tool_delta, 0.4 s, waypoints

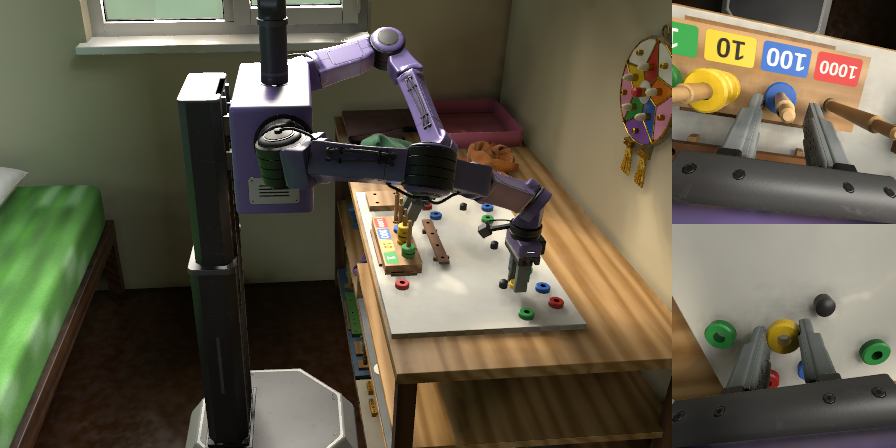R 415 862 1298, 0 100 0, -9 0 100, 31. L 183 840 1557, -34 94 -3, -9 0 100, 42. Base. Camera 920, 0 48 88, 100 0 0

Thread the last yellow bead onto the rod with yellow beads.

R572569445500500500469 L436572482500500500503
